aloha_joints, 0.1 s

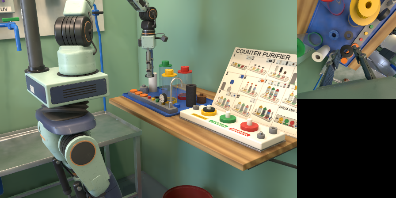R joints -46 39 -28 101 24 45 48, 485 212 139, 0 0 -100, -67 -74 0, 46. Torso joints 429. Base. Camera -385 -1095 479, 52 80 -29, 83 -56 -3
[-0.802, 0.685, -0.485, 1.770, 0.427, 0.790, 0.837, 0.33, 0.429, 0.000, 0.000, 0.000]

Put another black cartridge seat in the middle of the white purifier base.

[-0.824, 0.565, -0.556, 1.859, 0.385, 0.834, 0.805, 0.27, 0.429, 0.000, 0.000, 0.000]
